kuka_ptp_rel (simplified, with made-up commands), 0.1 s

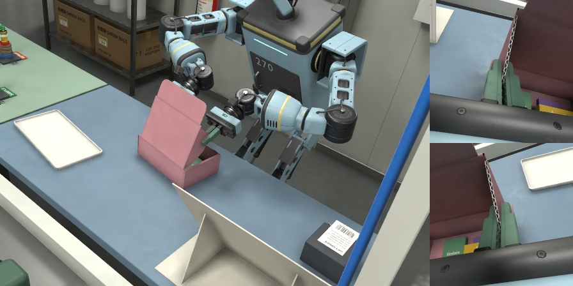R joints 114 18 -100 98 16 -77 96, 662 -33 153, 93 1 -37, 1 -100 -1, 2. L joints 104 41 -88 110 11 -75 87, 655 183 152, 92 7 -38, 8 -100 1, 2. Torso joints 399. Base. Camera 1489 985 933, -61 -56 -56, -72 68 12

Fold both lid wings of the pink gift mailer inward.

R: PTP_REL {A1 -1.42, A2 -0.13, A3 -1.94, A4 0.66, A5 -6.25, A6 -1.60, A7 2.96}
R: GRIP(0.3)
L: PTP_REL {A1 -1.97, A2 -0.02, A3 -1.27, A4 0.40, A5 -6.84, A6 -0.88, A7 2.99}
L: GRIP(0.0)
